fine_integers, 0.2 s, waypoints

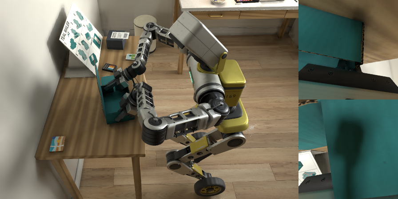R 536 -108 49, 86 17 -48, -20 98 -1, 2. L 471 91 35, 64 11 -76, -19 98 -1, 13. Base. Camera 357 860 985, -4 -68 -73, -100 6 0
53567,-10820,4906,-2090,20622,1148,238,47093,9111,3466,-2325,24289,732,1334,0,0,0

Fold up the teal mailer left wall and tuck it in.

53361,-10817,3690,-2043,20464,1113,12,47234,9106,3366,-2335,24288,736,674,10,-17,-5
